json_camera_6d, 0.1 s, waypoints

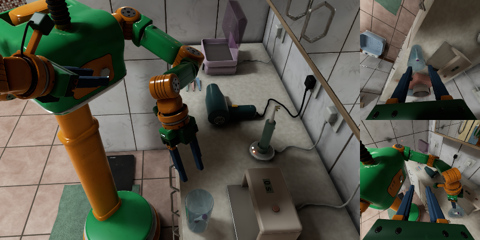R -171 -86 581, 36 -13 92, 86 44 -27, 30. L 29 126 714, 27 87 42, 77 -46 45, 42. Camera 779, -1 -71 -71
{"right": {"position": [-0.171, -0.086, 0.581], "rotation": [0.369, -0.891, -0.265, 0.857, 0.437, -0.275], "gripper": 0.030}, "left": {"position": [0.029, 0.126, 0.714], "rotation": [-0.582, -0.205, 0.787, 0.768, -0.458, 0.449], "gripper": 0.042}}

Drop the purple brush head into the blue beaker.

{"done": true}
